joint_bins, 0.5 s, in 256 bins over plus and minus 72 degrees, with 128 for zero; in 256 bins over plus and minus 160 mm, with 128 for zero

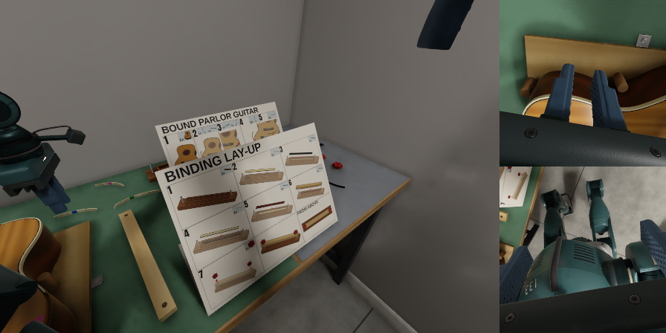R joints 161 25 -105 88 -27 109 -114, 272 -94 467, 0 0 -100, 0 -100 0, 110. L joints 83 107 -70 112 98 -101 142, 275 515 160, 1 -2 -100, -70 -72 0, 19. Torso joints 373. Base. Camera 113 27 460, 79 26 -56, 31 -95 0

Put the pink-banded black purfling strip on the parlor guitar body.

128 128 128 128 128 128 128 255 124 108 125 90 132 150 122 40 128 128 128 128
